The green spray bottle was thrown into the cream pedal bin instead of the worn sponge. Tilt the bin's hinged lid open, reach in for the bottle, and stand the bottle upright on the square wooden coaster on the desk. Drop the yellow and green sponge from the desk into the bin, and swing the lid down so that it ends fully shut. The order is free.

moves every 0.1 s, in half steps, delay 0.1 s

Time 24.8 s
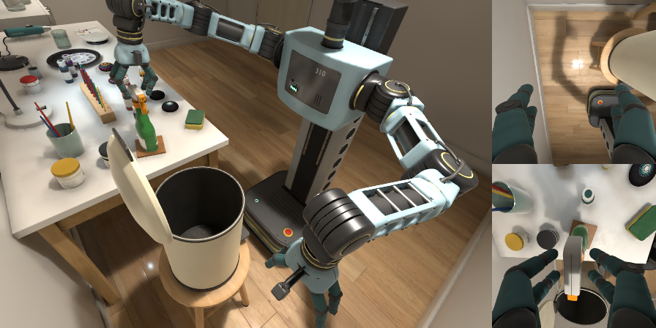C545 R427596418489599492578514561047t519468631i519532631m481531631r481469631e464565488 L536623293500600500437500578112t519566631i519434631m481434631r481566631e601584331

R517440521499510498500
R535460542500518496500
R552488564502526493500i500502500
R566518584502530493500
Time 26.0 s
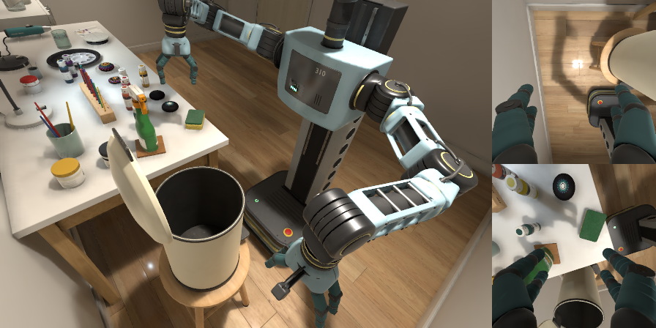C545 R453601449494600497597506524081t519451631i519549631m481549631r481451631e470572522 L536623293500600500437500578112t519566631i519434631m481434631r481566631e601584331

R539604545503534490500
R522616524503528492500
R511618513502522495500
R507600506503514497500
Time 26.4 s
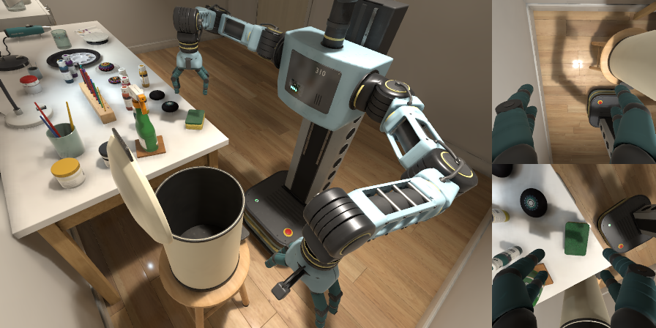C545 R460616458498600499600502506081t519451631i519549631m481549631r481451631e475578532 L536623293500600500437500578112t519566631i519434631m481434631r481566631e600584331

R503576503
R503544503
R503522501
hold
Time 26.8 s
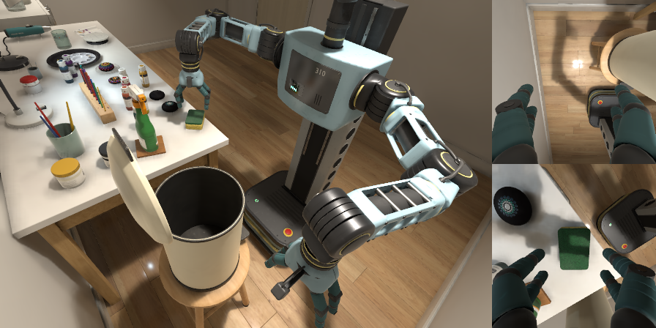C545 R460630458500600501600500500081t519451631i519549631m481549631r481451631e476581533 L535623293500600500437500578112t519566631i519434631m481434631r481566631e600584331

hold
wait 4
R500498500
hold
hold
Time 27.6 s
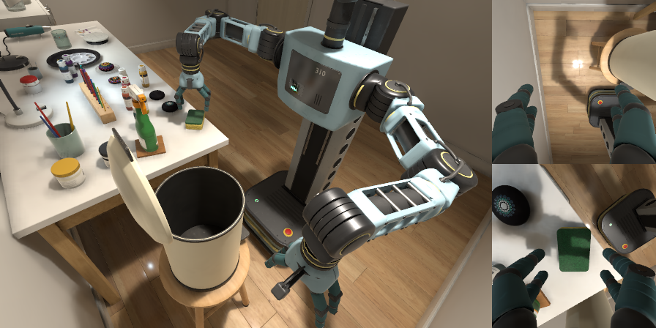C545 R460631458500600500600500500081t519451631i519549631m481549631r481451631e476581533 L536623293500600500437500578112t519566631i519434631m481434631r481566631e601584331

hold
R501512502
R501526502
R501546502
R501558502
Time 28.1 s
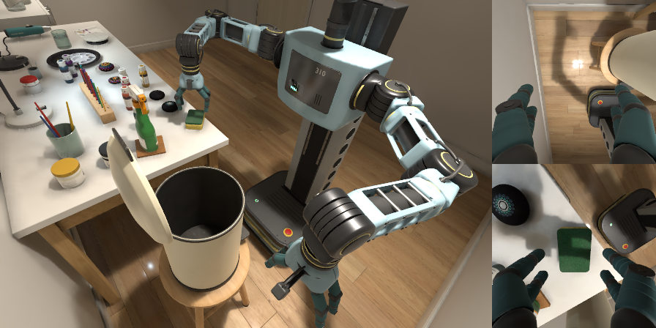C545 R460633458500600500600500500081t519451631i519549631m481549631r481451631e476581533 L536623293500600500437500578112t519566631i519434631m481434631r481566631e601584331

R501562502
R501558502
R503548501
R503536501
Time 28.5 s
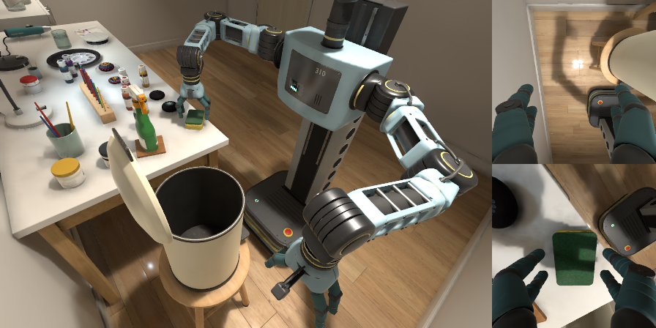C545 R460642458500600500600500500081t519451631i519549631m481549631r481451631e476583533 L535623293500600500437500578112t519566631i519434631m481434631r481566631e601584331

hold
hold
hold
Rt500507500i500495500m500495500r500507500
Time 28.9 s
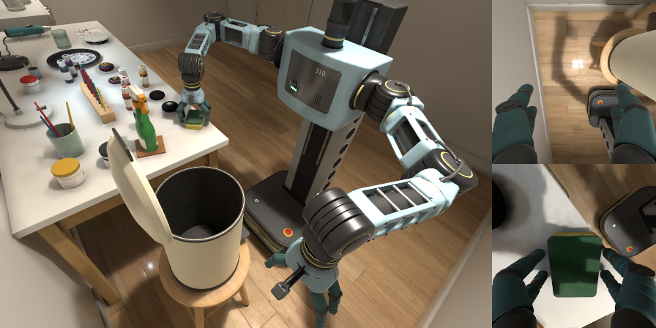C545 R460647458500600500600500500081t519451631i519549631m481549631r481451631e476584533 L536623293500600500437500578112t519566631i519434631m481434631r481566631e601584331

Rt500513500i500489500m500489500r500513500
Rt500513500i500489500m500489500r500513500
Rt500512500i500489500m500489500r500512500
Rt500505500i500489500m500489500r500505500
